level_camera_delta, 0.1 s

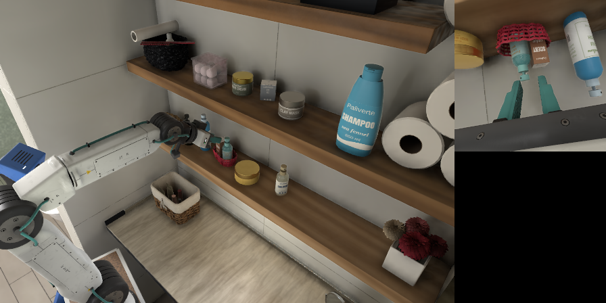R -55 620 923, 59 56 59, -71 1 70, 26. Camera 1137, -1 59 81, 100 2 0

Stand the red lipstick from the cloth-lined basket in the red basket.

R459522493495498505500
